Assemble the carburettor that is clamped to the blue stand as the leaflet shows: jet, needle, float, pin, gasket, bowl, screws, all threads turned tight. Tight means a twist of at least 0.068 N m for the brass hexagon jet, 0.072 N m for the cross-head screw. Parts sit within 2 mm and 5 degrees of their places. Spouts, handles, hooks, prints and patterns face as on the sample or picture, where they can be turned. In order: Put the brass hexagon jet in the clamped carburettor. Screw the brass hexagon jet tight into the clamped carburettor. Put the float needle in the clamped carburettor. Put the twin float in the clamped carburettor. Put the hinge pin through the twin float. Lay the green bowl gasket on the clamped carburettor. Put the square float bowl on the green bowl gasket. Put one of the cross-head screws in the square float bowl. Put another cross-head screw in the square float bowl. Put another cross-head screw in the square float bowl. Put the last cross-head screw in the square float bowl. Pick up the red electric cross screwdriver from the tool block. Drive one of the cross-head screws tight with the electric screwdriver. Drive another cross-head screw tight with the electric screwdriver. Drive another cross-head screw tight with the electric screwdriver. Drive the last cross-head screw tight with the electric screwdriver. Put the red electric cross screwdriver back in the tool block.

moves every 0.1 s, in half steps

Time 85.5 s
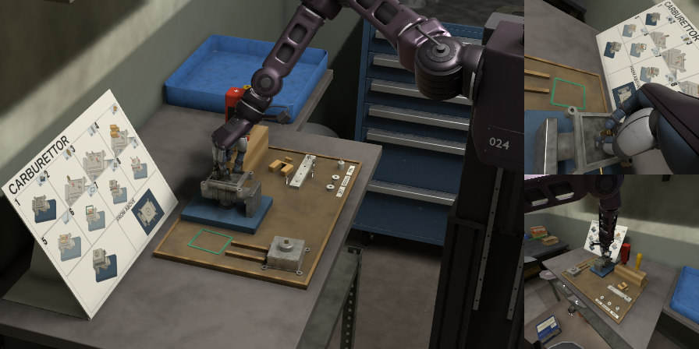C532 R489752646500600500415499447006t513526605i514552606m506537562r492533556l482534550e548657675

Rt490502500i509498500
Rt490505500i509495500
Rt495506499i505495499
Rt501507499i499493499
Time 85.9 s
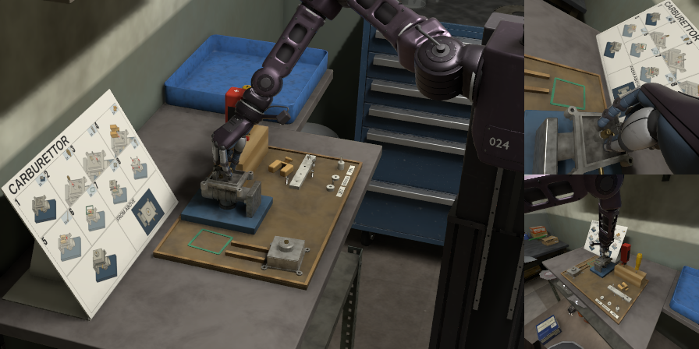C532 R489752646500600500415499447000t503530605i523548606m506537562r492533556l482534550e548657675

Rt506508499i495492498
Rt507507499i496492498
Rt507504500i497496499
Rt507504499i498497499
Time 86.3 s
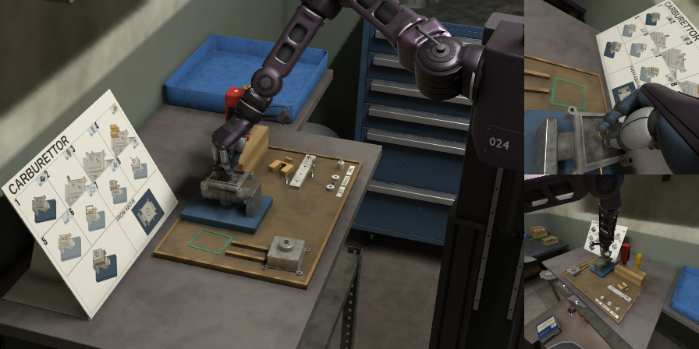C532 R489752646500600500415499447000t506533605i519545605m506537562r492533556l482534550e548657675

hold
R500500497t507505498i497496498
Rt507505498
Rt508506498i497495498
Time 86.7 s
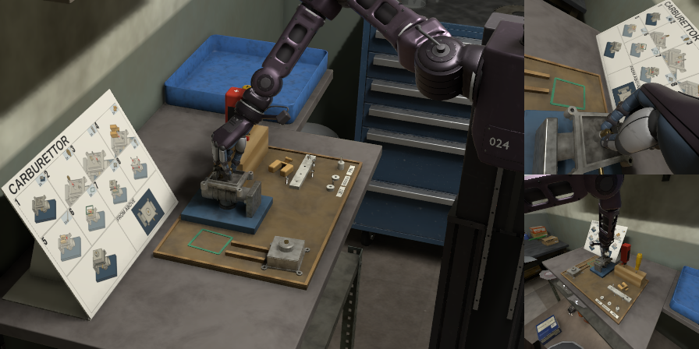C532 R489752646500600500415499447000t509531605i516546606m506537562r492533556l482534550e548657675

hold
hold
hold
Rt504498500i499503500
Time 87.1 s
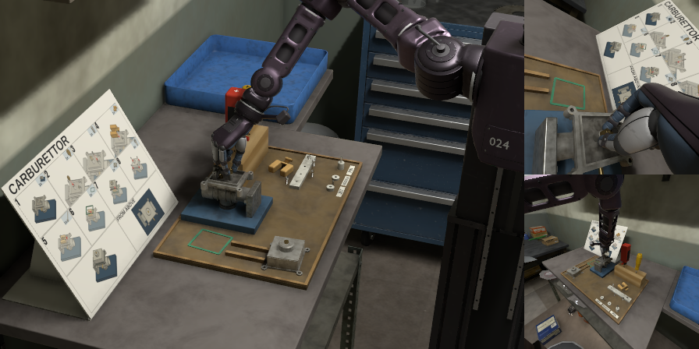C532 R489752646500600500415499447000t511530605i514547606m506537562r492533556l482534550e548658675

Rt503496500i498505500
Rt502496500
Rt496498500i503503500
Rt491501500i507499500
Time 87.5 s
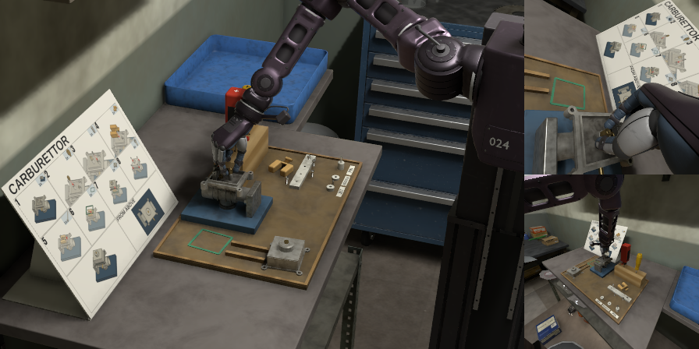C532 R489752646500600500415499447006t512526605i515552606m506537562r492533556l482534550e548658675

Rt489504500i510496500
Rt493506499i507495499
Rt499507499i502494499
Rt505508499i497493498
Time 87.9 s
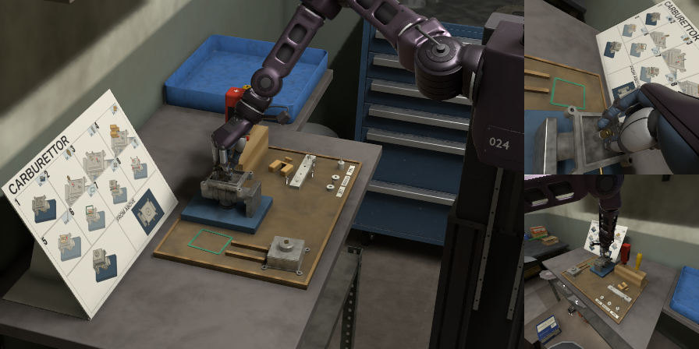C532 R489752646500600500415499447000t504533605i522546605m506537562r492533556l482534550e548657675

Rt507507499i495492498
Rt507504500i497495499
Ri497497499
hold
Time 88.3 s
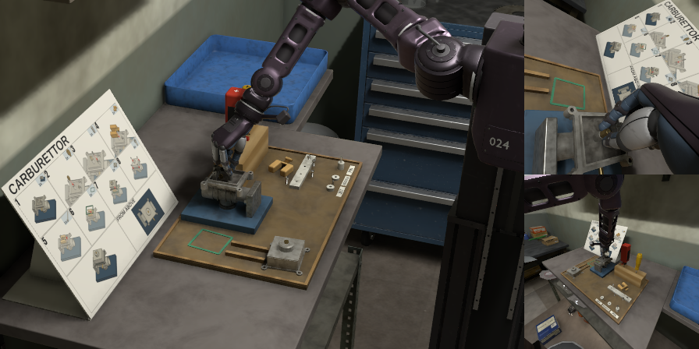C532 R489752646500600500415499447000t507533605i519545605m506537562r492533556l482534550e548657675

Rt507505498
Ri498496498
Rt507506498i497495498
Rt507506498
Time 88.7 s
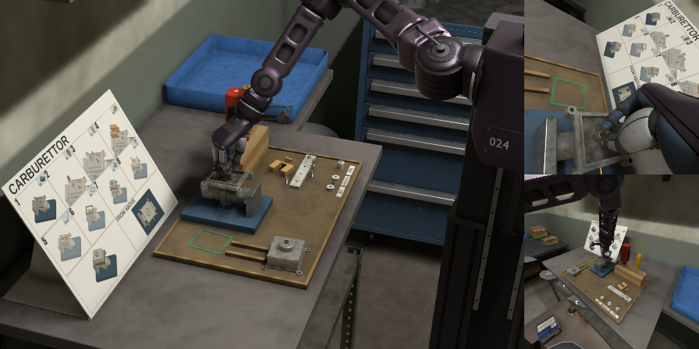C532 R489752646500600500415499447000t509531605i516547605m506537562r492533556l482534550e548658675

Rt507507498i498494498
hold
Rt504499500i499502500
Rt503496500i499505500
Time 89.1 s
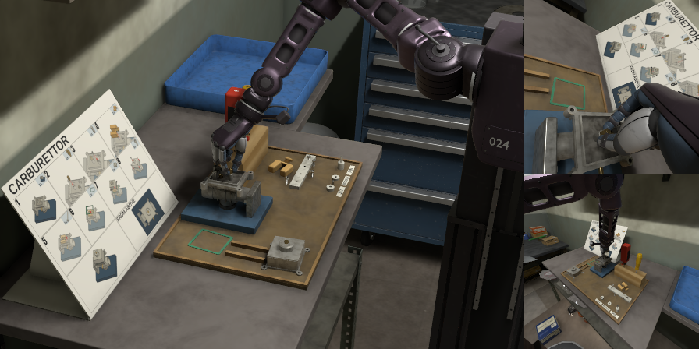C532 R489752646500600500415499447001t513529605i513549606m506537562r492533556l482534550e548658675

hold
Rt498497500i501503500
Rt493500500i506500500
Rt490503500i509497500
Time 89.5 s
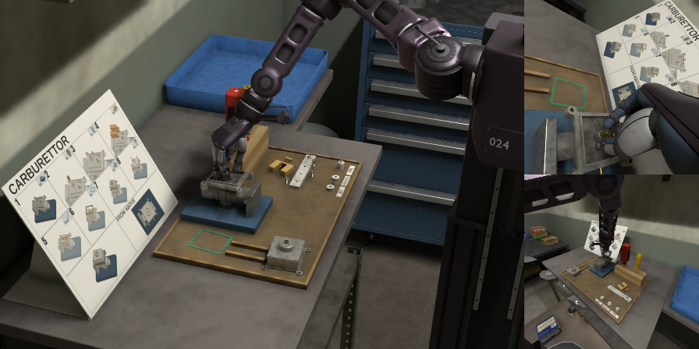C532 R489752646500600500415499447005t510526605i517552606m506537562r492533556l482534550e548657675

Rt491505500i509496500
Rt496506499i504495499
Rt502507499i498493499
Rt506508499i495492498
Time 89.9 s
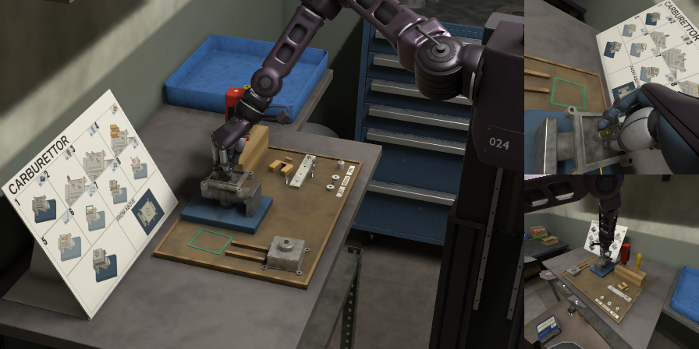C532 R489752646500600500415500447000t505533605i521545605m506537562r492533556l482534550e548657675

Rt508505500i496494499
hold
Ri498496499
Rt506504498
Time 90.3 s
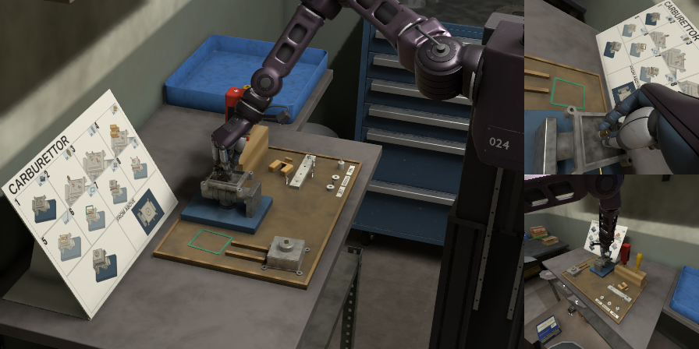C532 R489752646500600500415499447000t507533605i519545606m506537562r492533556l482534550e548657675

Rt506505498i497496498
Rt507505498
Rt507506498i497495497
Rt507507498
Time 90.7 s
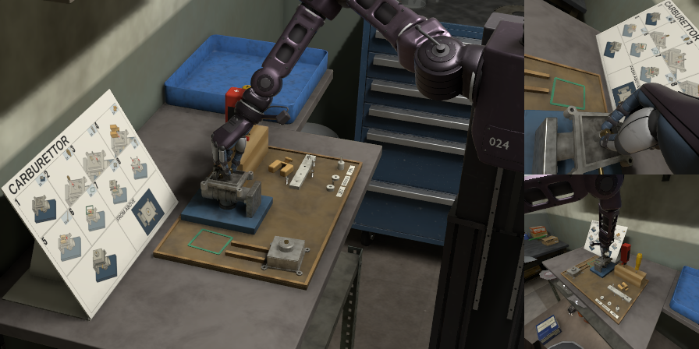C532 R489752646500600500415500447000t509531605i515547605m506537562r492533556l482534550e548658675

hold
Rt504500500i499501500
Rt504497499i499503500
Rt504496499i499505500
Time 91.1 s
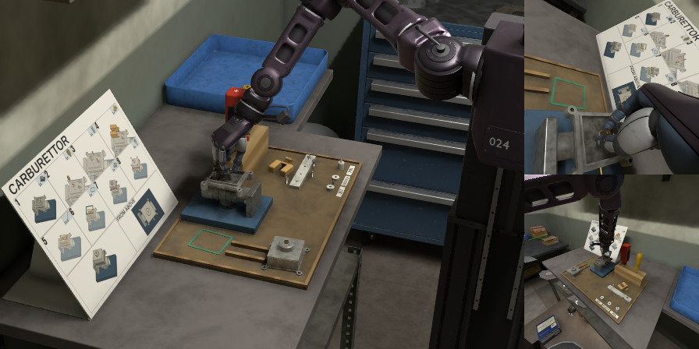C532 R489752646500600500415499447002t513528605i514549605m506537562r492533556l482534550e548658675

Rt500497500
Rt495498500i504502500
Rt490502500i508498500
Rt489505500i509496500
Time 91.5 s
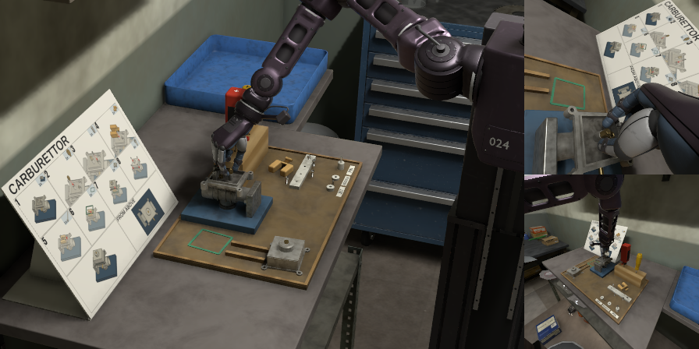C532 R489752646500600500415499447004t507527605i519551605m506537562r492533556l482534550e548657675

Rt494506500i506495500
Rt500507500i500494499
Rt505508499i496492498
Rt507508499i496492498
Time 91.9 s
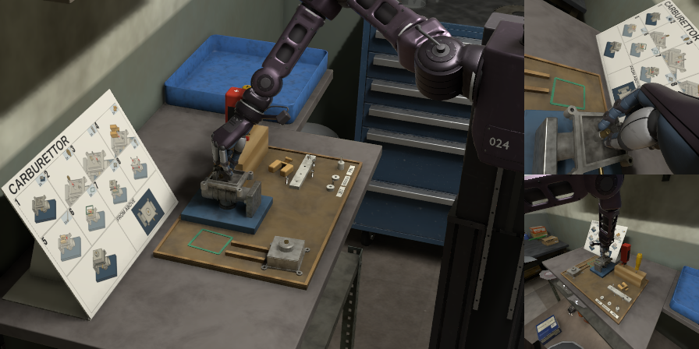C532 R489752646500600500415500447000t505534605i520545605m506537562r492533556l482534550e548657675

Rt507504499i497496499
hold
Rt507503499
Rt507504499i498496498
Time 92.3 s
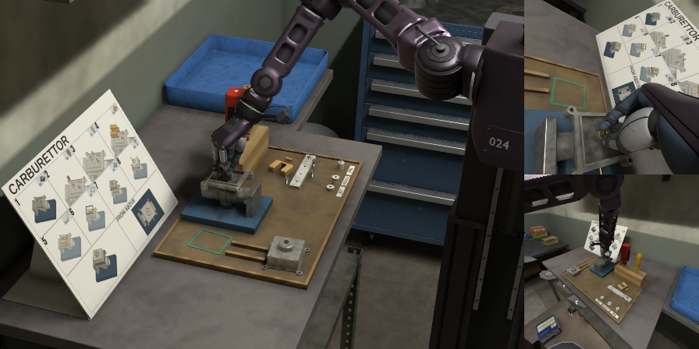C532 R489752646500600500415499447000t507532605i519545605m506537562r492533556l482534550e548657675

Ri497496498
Rt507506498
Rt507506498i497495498
Rt507507498
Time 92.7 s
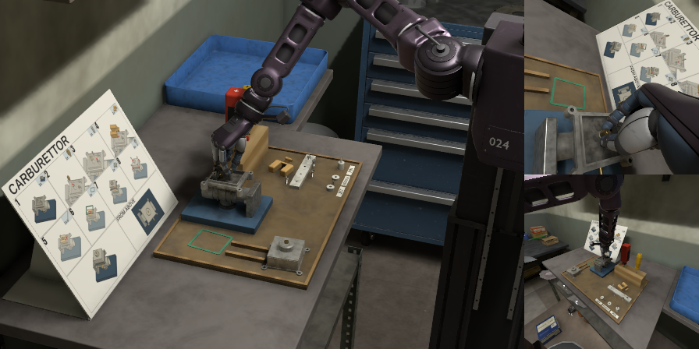C532 R489752646500600500415499447000t509531605i515547605m506537562r492533556l482534550e548658675

Ri499494498
Rt505498500i499502500
Rt505495500i499505500
Ri499505500
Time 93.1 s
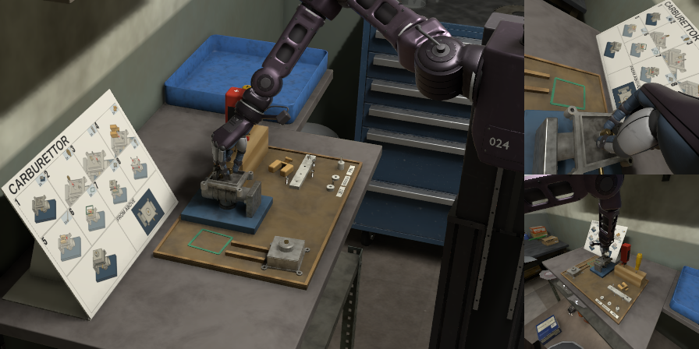C532 R489752646500600500415499447004t513527605i513550605m506537562r492533556l482534550e548658675

Rt498498500i502503500
Rt492501500i507500500
Rt489504500i509497500
Rt492506500i507495500
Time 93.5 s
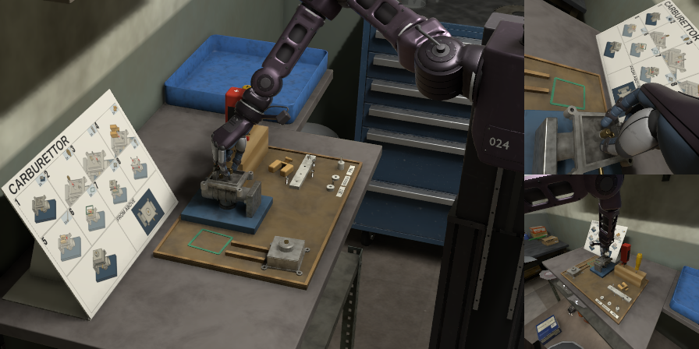C532 R489752646500600500415499447003t505528605i521550605m506537562r492533556l482534550e548658675

Rt498506500i503494500
Rt504507499i498493499
Rt507508499i496492498
Rt507505499
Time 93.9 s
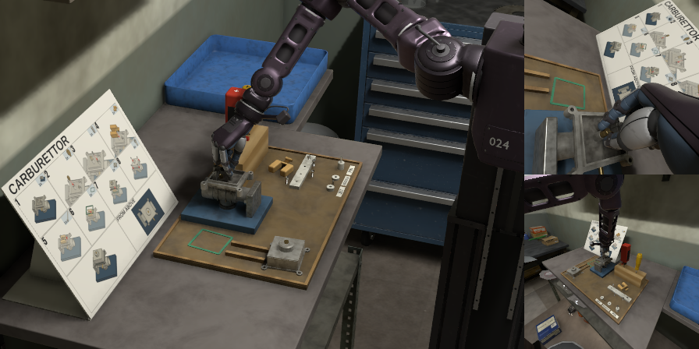C532 R489752646500600500415500447000t505533605i521545605m506537562r492533556l482534550e548658675

Ri497496498
Rt506504499
Rt507505499i497496498
Rt507505498i497495498
Rt508506498i497495498
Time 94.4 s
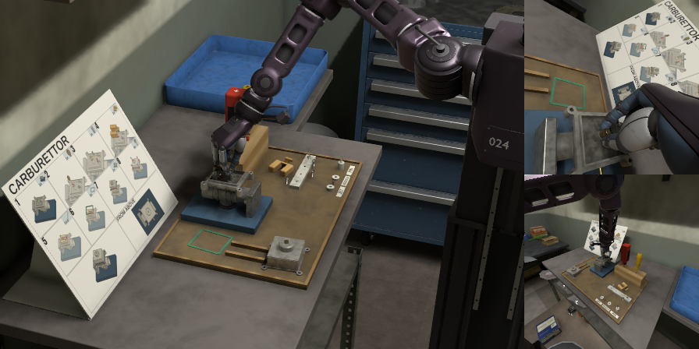C532 R489752646500600500415499447000t507532605i517546605m506537562r492533556l482534550e548658675

Rt508506498i497495498
hold
Rt507507498
Rt505500500i499501500
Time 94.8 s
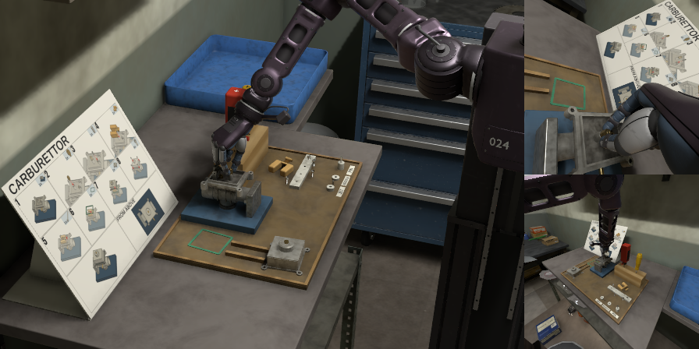C532 R489752645500600500415500447000t509530605i514547605m506537562r492533556l482534550e548658675

Rt505497500i499504500
Rt504496500i499505500
Rt500497500i501504500
Rt494499500i505501500
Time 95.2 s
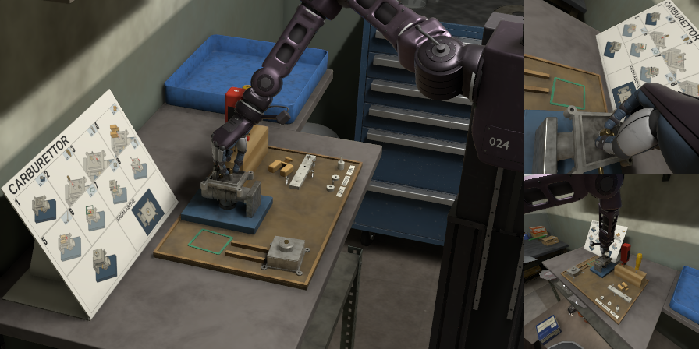C532 R489752646500600500415499447005t514527605i513552605m506537562r492533556l482534550e548658675

Rt490502500i508498500
Rt490505500i509495500
Rt495506500i505495500
Rt502507499i500493499
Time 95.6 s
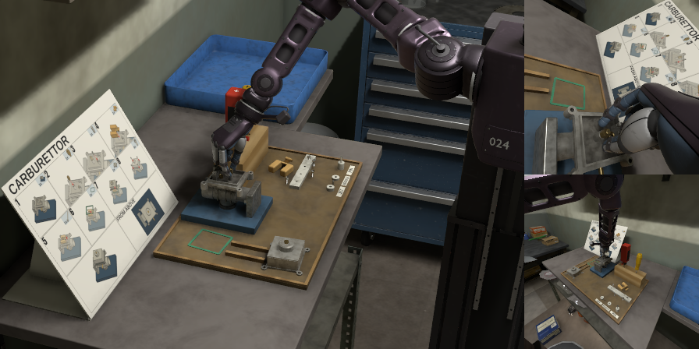C532 R489752646500600500415499447000t503530605i523548606m506537562r492533556l482534550e548658675

Rt507508499i496492498
Rt507508499i495492498
Rt507504499i497496499
hold
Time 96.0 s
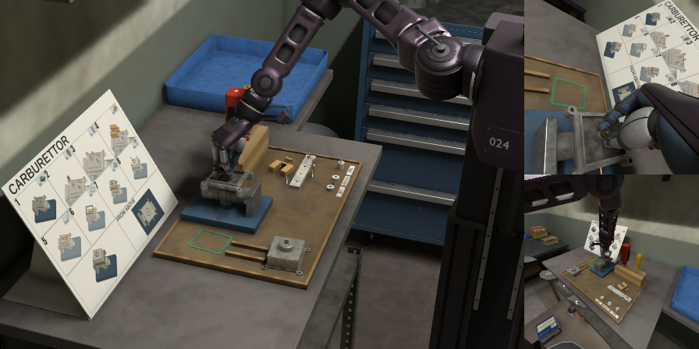C532 R489752646500600500415499447000t505533605i519545606m506537562r492533556l482534550e548657675

Ri498496498
Rt507505499i497496498
Rt508506498
Ri497495498
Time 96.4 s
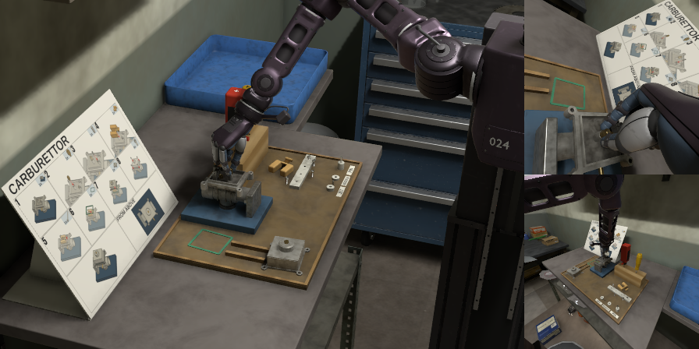C532 R489752646500600500415499447000t508531605i517547606m506537562r492533556l482534550e548658675

Rt507507498
hold
hold
Rt505498500i499503500
Rt505495500i498506500
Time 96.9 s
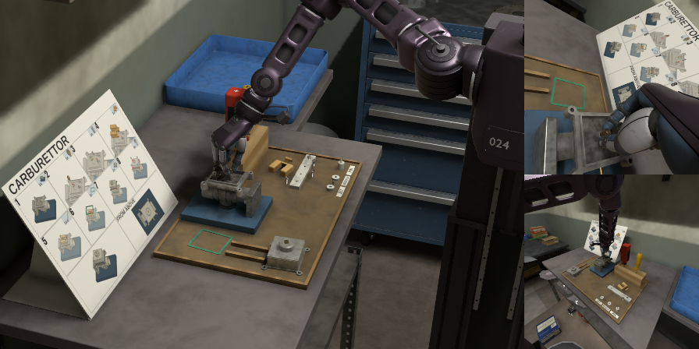C532 R489752646500600500415499447001t511529605i514549606m506537562r492533556l482534550e548658675

Rt503496500
Rt497498500i503503500
Rt491501500i507499500
Rt490504500i510496500
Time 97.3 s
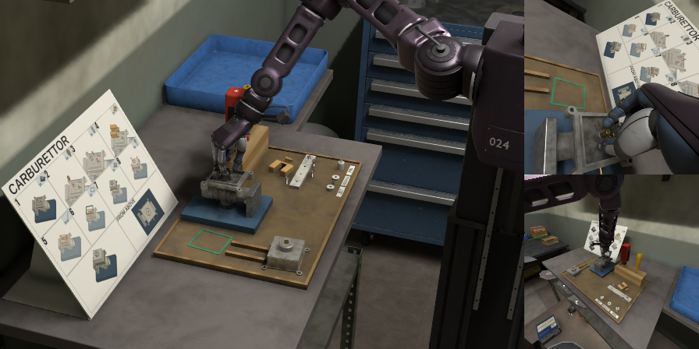C532 R489752646500600500415499447005t508527605i518552606m506537562r492533556l482534550e548658675

Rt493506500i507494500
Rt499507499i502494499
Rt505508499i497492498
Rt507508499i495492498
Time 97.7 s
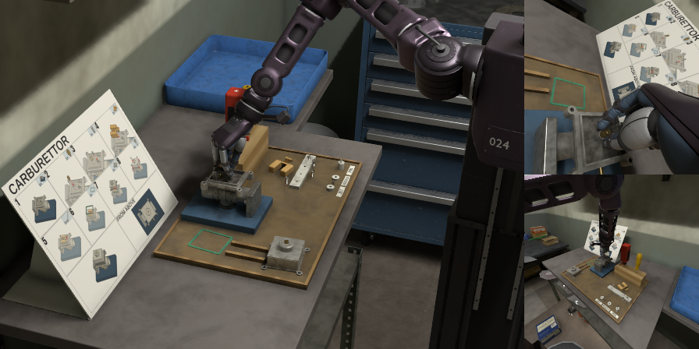C532 R489752646500600500415500447000t504533605i522545605m506537562r492533556l482534550e548658675

Rt507504500i496495499
Rt507504499i497496499
hold
Rt507505498i497496498
Rt508505498
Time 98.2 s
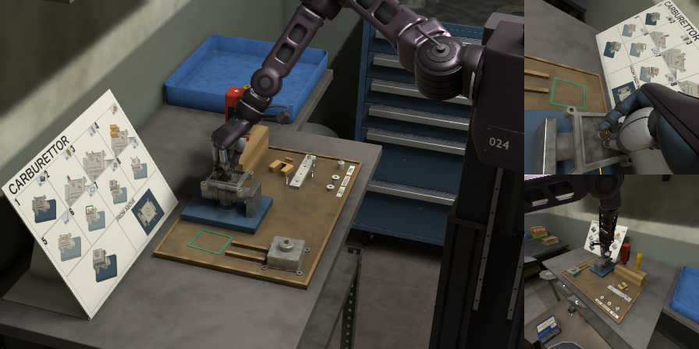C532 R489752646500600500415499447000t506532605i518546606m506537562r492533556l482534550e548658675

Ri497495497
Rt508506498
Ri498494498
Rt507507498
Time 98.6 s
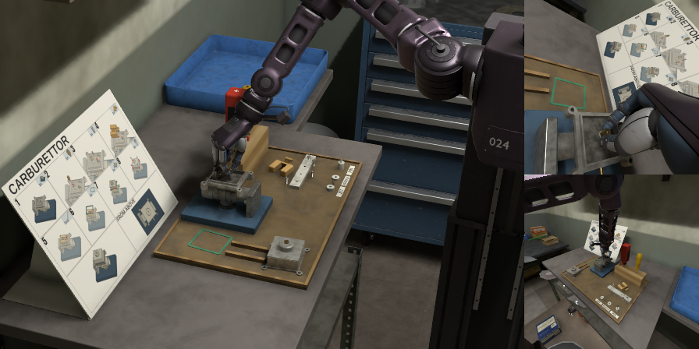C532 R489752646500600500415500447000t510531605i514547606m506537562r492533556l482534550e548658675

Rt505499500i499501500
Rt505496500i499504500
Rt504496500i500505500
Rt499497500i502504500
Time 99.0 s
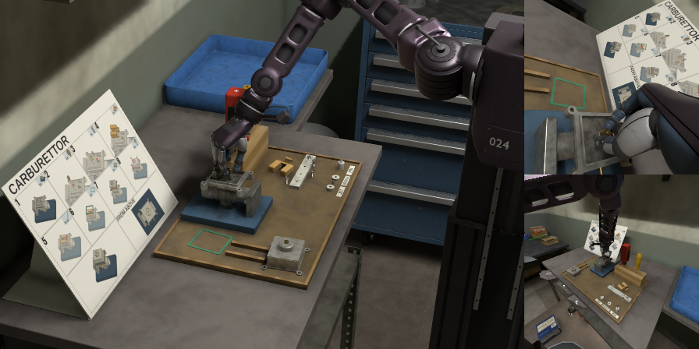C532 R489752646500600500415499447005t514527605i513551606m506537562r492533556l482534550e548658675

Rt493500500i506501500
Rt490503500i509497500
R502500496t490505500i508495500
Rt496506500i503494500
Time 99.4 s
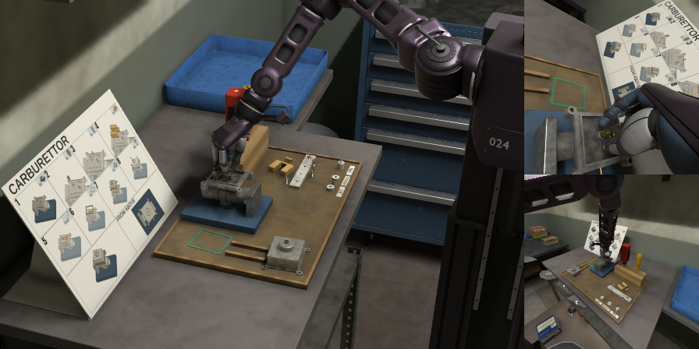C532 R489752645500600500415499447001t503529605i523549606m506537562r492533556l482534550e548658675

Rt502507500i498493499
Rt507508499i496492498
Rt508505499i496494498
Ri497496499
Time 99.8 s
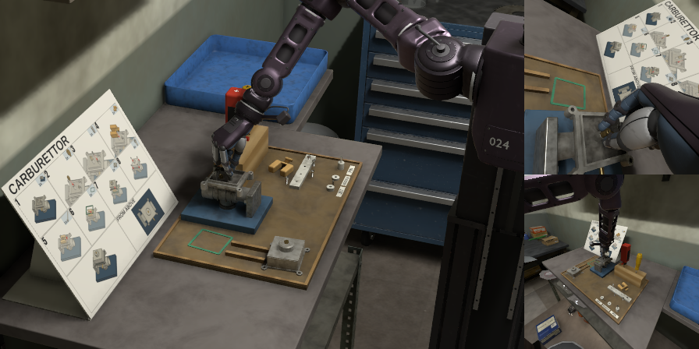C532 R489752646500600500415500447000t506533605i520545605m506537562r492533556l482534550e548658675

hold
Rt506505499i498496498
Ri498496498
Rt506506498i498496498
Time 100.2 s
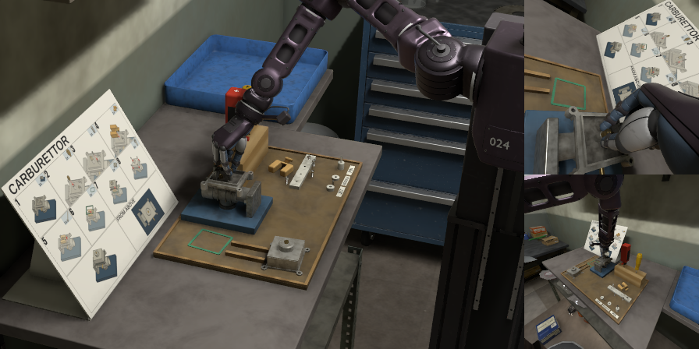C532 R489752645500600500415500447000t508531605i518546606m506537562r492533556l482534550e548658675

Rt506506498i497495498
hold
Rt506507498
Rt503500500i499501500
Rt503497500i500504500
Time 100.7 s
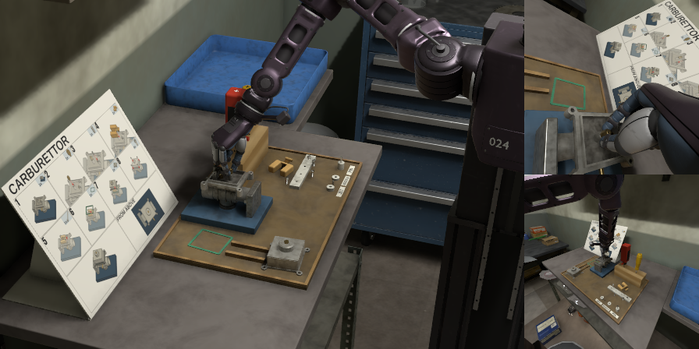C532 R489752645500600500415499447000t509530605i514547606m506537562r492533556l482534550e548658675

Rt502496500i500506500
Rt500497500i502504500
Rt496499500i505501500
Rt493502500i507498500
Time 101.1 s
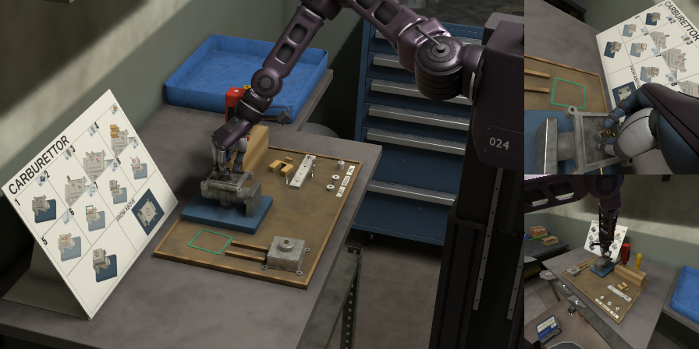C532 R489752646500600500415499447005t510526605i516552606m506537562r492533556l482534550e548658675

Rt492505500i507496500
Rt496506500i504495500
Rt501507499i500494499
Rt506508499i496492498
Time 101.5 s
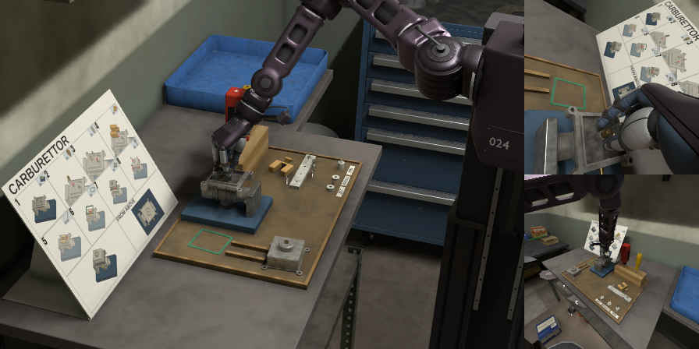C532 R489752645500600500415499447000t504532605i523547606m506537562r492533556l482534550e548658675

Rt507507499i495492498
Rt507504500i497496499
hold
hold
Rt506505499
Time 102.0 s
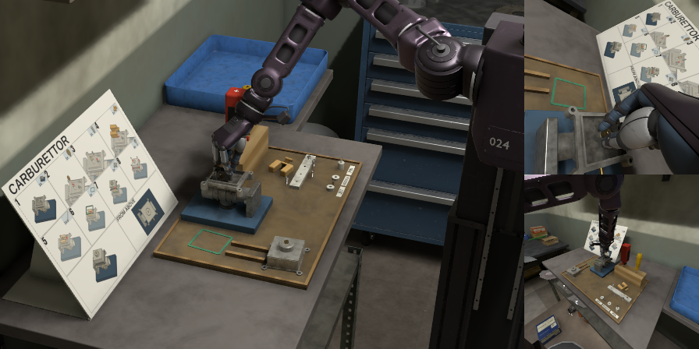C532 R489752645500600500415500447000t507532606i519545605m506537562r492533556l482534550e548658675

Ri498496498
hold
Rt505506498i498496498
hold
Ri499496499
Rt503506499
Rt499501499i501501499
